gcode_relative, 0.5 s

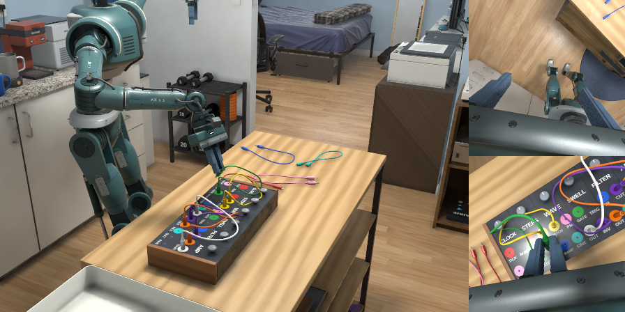R 492 -544 968, 34 -29 -89, -66 -75 -1, 10. L 331 252 1273, 0 0 -100, 0 -100 0, 110. Base. Camera 597 -1917 1621, -4 91 -41, 100 5 1

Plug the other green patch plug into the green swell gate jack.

T1 G91 G1 X-2.4 Y-115.6 Z-2.7 A-12.8 B-15.7 C16.9 S0.0
